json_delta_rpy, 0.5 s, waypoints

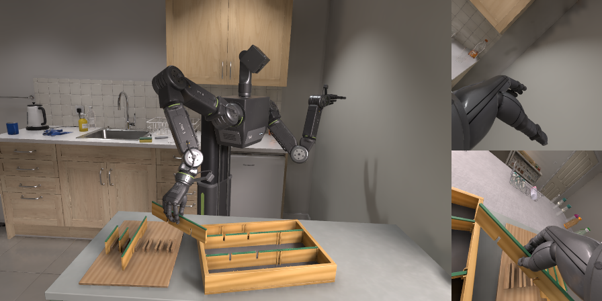R 164 -623 125, 0 1 -100, 4 -100 -1, 1, tips 13 31 105, 18 46 106, 3 45 104, -11 42 102, -23 41 91. L 399 476 482, 77 63 3, 63 -77 0, 81, tips 13 10 103, 18 -89 104, 3 -90 105, -11 -90 102, -24 -88 86. Base. Camera 749 -1287 578, -51 82 -24, 85 53 3

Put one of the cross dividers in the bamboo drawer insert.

{"right": {"position": {"x": 43.1, "y": 16.8, "z": 1.2}, "rotation": {"roll": 0.1, "pitch": -0.4, "yaw": 38.5}, "grip": 0.00, "thumb": {"thumb_x": -0.5, "thumb_y": 8.8, "thumb_z": -2.8}, "index": {"index_x": -0.5, "index_y": -5.4, "index_z": -1.8}, "middle": {"middle_x": 0.0, "middle_y": -0.6, "middle_z": -0.3}, "ring": {"ring_x": 0.4, "ring_y": -1.7, "ring_z": -0.9}, "little": {"little_x": 0.0, "little_y": -0.1, "little_z": 0.0}}, "left": {"position": {"x": -0.1, "y": 0.0, "z": 0.0}, "rotation": {"roll": 0.0, "pitch": -0.1, "yaw": 0.0}}, "base": {"forward": -0.2, "left": -0.1, "turn_left": 0.0}}
